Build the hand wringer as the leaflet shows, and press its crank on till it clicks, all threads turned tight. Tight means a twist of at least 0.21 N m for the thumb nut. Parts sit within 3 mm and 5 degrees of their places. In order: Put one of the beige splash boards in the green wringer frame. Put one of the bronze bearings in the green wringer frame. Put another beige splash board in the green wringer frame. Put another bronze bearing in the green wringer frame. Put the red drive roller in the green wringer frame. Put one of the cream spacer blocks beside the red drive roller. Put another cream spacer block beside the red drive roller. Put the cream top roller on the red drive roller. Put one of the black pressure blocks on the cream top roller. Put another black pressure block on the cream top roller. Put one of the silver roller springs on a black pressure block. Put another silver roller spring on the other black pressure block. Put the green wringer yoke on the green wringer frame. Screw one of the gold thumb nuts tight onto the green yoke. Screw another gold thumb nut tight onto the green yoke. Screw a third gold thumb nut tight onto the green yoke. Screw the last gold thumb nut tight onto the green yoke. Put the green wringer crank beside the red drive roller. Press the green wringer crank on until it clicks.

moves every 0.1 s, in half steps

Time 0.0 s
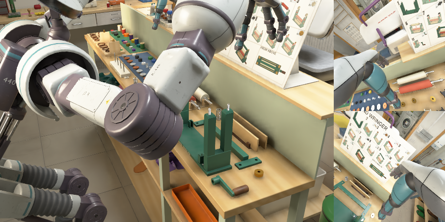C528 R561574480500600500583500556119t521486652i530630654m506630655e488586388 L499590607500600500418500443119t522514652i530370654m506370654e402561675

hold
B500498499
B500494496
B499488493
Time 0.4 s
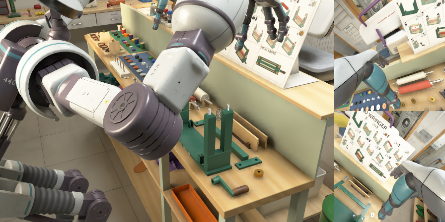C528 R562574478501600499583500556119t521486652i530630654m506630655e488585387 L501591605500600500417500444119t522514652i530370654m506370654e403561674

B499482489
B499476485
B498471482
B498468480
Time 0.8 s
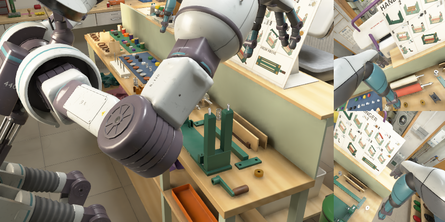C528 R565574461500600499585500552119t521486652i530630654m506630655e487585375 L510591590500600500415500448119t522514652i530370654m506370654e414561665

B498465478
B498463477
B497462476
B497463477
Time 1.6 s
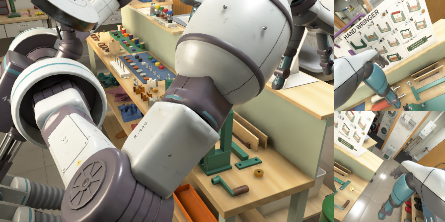C528 R571574411500600500591500541119t521486652i530630654m506630655e483586335 L532591546500600500409500458119t522514652i530370654m506370654e446561632

B499480487
B499485491
B500491495
hold
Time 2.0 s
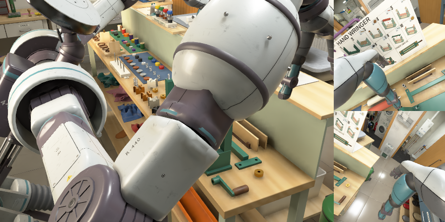C528 R571574401500600500592500539119t521486652i530630654m506630655e481586326 L535590538500600500408500461119t522514652i530370654m506370654e453561624

hold
hold
hold
hold
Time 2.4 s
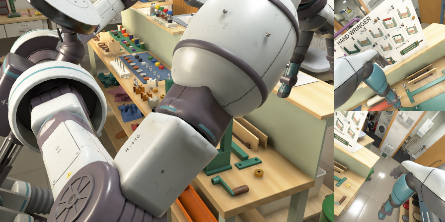C528 R571574402500600499592500539119t521486652i530630654m506630655e481585326 L535591539500600500408500461119t522514652i530370654m506370654e453561624

hold
hold
hold
hold
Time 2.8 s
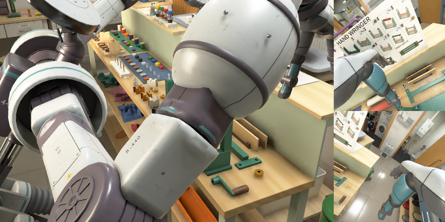C528 R571574402500600499592500539119t521486652i530630654m506630655e481586326 L535591538500600500408500461119t522514652i530370654m506370654e453561624

hold
R500502500
Re502500499 L500502500e498496501
Le498494501
Re501498497 Le498490501
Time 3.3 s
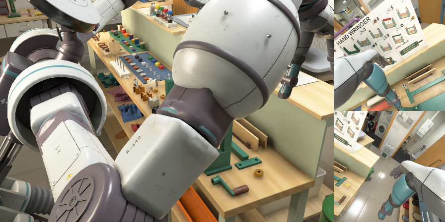C528 R571574402500600499592500539119t521486652i530630654m506630655e481585326 L535591538500600500408500461119t522514652i530370654m506370654e452561624

L500502500
Re502500499 Le497488502
Re503502498 Le497488502
Re503500498 Le495482503
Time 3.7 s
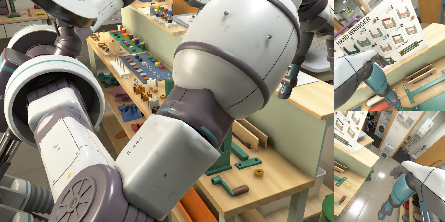C528 R571574402500600500592500539119t521486652i530630654m506630655e481585326 L535591538500600500408500461119t522514652i530370654m506370654e452558625

R500502500e503504498 Le497484502
Re504504500 Le497482502
Re504504500 Le497482502
Re505506501 L500502500e497480502
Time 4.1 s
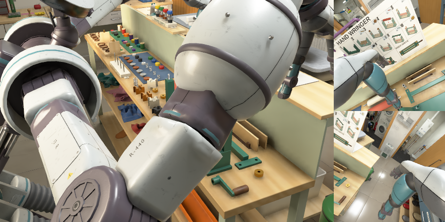C528 R571574402500600500592500539119t521486652i530630654m506630655e482586326 L535591538500600500408500461119t522514652i530370654m506370654e451555625

Re505508501 Le497478502
Re506508503 Le497476502
R500504500e507510505 Le497476502
Re506510506 Le497476502
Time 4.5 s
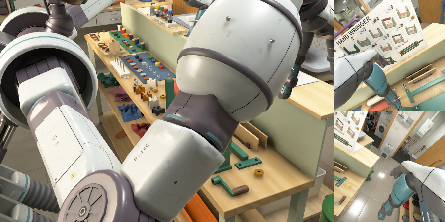C528 R571574402500600500592500539119t521486652i530630654m506630655e483588326 L535591538500600500408500461119t522514652i530370654m506370654e451550626

Re506510506 Le497474502
Re505510509 L500502500e497476502
R499502503e503510510 Le497474502
Re502506511 Le496472500
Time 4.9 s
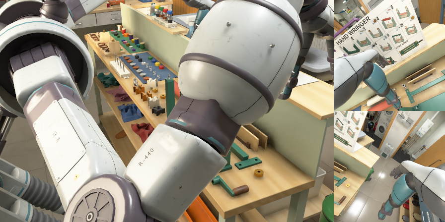C528 R571574402500600500592500539119t521486652i530630654m506630655e484591328 L535591538500600500408500461119t522514652i530370654m506370654e450545626

Re499506510 Le496472500
Re497504511 Le497474499
Re494502510 Le496472498
Re493500511 Le495470499
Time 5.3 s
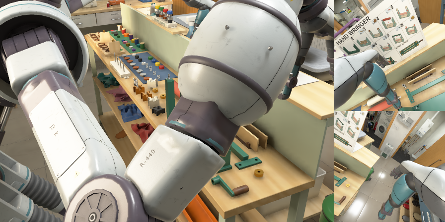C528 R571574402500600500592500539119t521486652i530630654m506630655e484592330 L535591538500600500408500461119t522514652i530370654m506370654e449539626

Re490498511 L500502500e494468497
Re488496512 Le494466497
Re487494510 Le493464495
Re486492508 Le493468495
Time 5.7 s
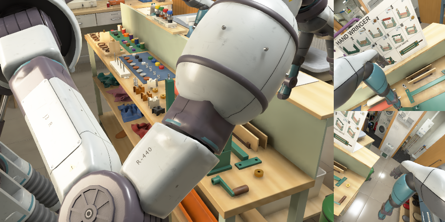C528 R571574402500600500592500539119t521486652i530630654m506630655e481591332 L535591538500600500408500461119t522514652i530370654m506370654e448532625

Re486490508 Le491472493
Re484488509 Le490470492
Re482486508 Le489464490
Re480486509 Le488462488
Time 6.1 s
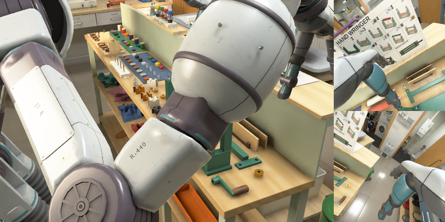C528 R571574402500600500592500539119t521486652i530630654m506630655e478589334 L535591538500600500408500461119t522514652i530370654m506370654e446525623

R498500501e480486509 L500500500e487462487
Re482486508 Le486466488
Re483486507 L500500500e488472488
R500500500e487488505 Le488478488
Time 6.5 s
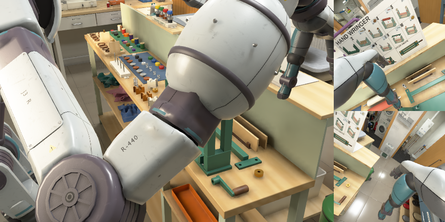C528 R571575402500600500592500539119t521486652i530630654m506630655e474586335 L535591538500600500408500461119t522514652i530370654m506370654e444518620

R500496500e489490504 L500496500e489478490
Re490490503 Le489480490
hold
R500496500e494494501 L500494500e491486493
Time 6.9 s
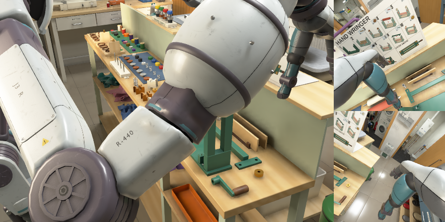C528 R571574402500600499592500539119t521486652i530630654m506630655e472584336 L535591538500600500408500461119t522514652i530370654m506370654e442514618

Re495496503 Le493490495
L503488501
hold
hold
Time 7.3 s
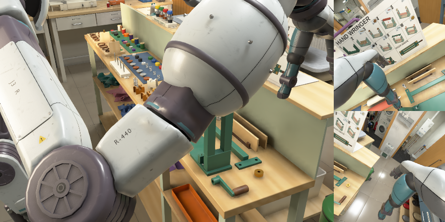C528 R571575402500600499592500539119t521486652i530630654m506630655e472584337 L535592538499600500408499461119t522514652i530370654m506370654e441514617

hold
hold
hold
R493502516500504496500t500502501i500498501m500498500 L483510510505508497500t500498501i500502501m500502500
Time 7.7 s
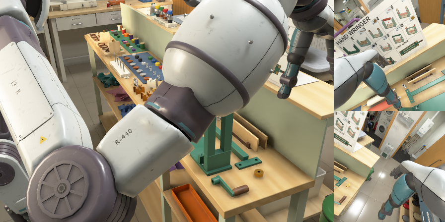C528 R571574402500600499592500539119t521486652i530630654m506630655e472584337 L535591538500600500408500461119t522514652i530370654m506370654e441513618

R488508535501510490500t500505501i500494501m500494500 L465522523511518496500t500495501i500506501m500506500
R483518558501512486500t500509501i500491501m500491500 L443538538515528494500t500492501i500509501m500509500e443510541
R482520573502514483500t500510501i500491500m500489500 L433542548518536492500t500490501i500509500m500511500e426512548
R485526581502512483500t500511500i500491500m500489500 L426550552520540491500t500489500i500509500m500511500e415518552
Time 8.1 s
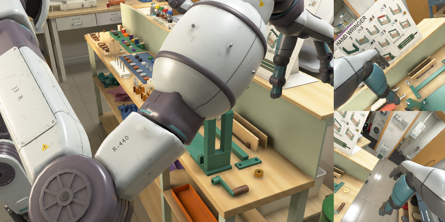C528 R569577412509600500595492531105t522495653i530620655m506621654e470589339 L526597545505599510403507478105t522505653i530380655m506379654e431515625

R488534582502508483500t500510500i500490500m500489500 L425556553521540492500t499489500i500510500m500511500e410526553
R494538580503504482500t500511500i500490500m500489500 L429558553521540492500t499489500i500510500m500511500e407530550
R497540578503502482500t500511500i500489500m500489500 L434558553521540492500t500490500i500511500m500511500e402530546
R502542578502498483500t500511500i500489500m500489500 L435562555521542492500t500489500i500511500m500511500e399532541
